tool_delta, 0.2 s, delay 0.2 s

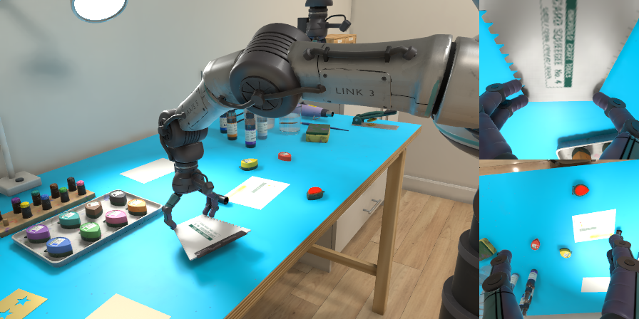R 155 118 833, 0 100 0, -59 0 -81, 83, tips 0 -50 96, 8 49 97, -8 49 97. L -96 344 613, 0 100 0, -83 0 -56, 58, tips 0 35 91, 8 -36 90, -8 -32 91. Camera 377, -1 36 93, 100 3 0

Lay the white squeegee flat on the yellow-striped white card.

R500500500 L498482496501500469485t500490499i500510499m500505500
